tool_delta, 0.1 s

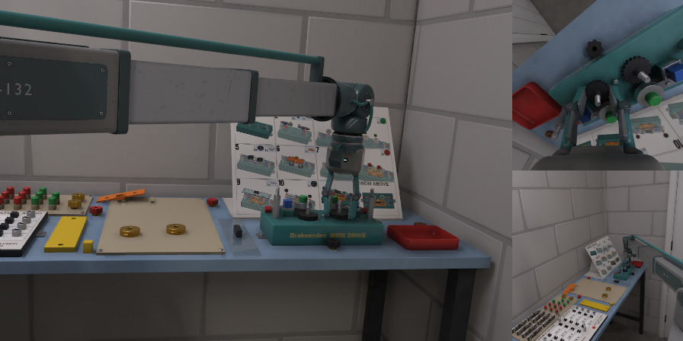R 193 273 1061, -1 100 0, -95 -1 32, 38. Base. Camera 331, 1 19 98, 100 -6 0

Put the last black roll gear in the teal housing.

R500500505500500500494
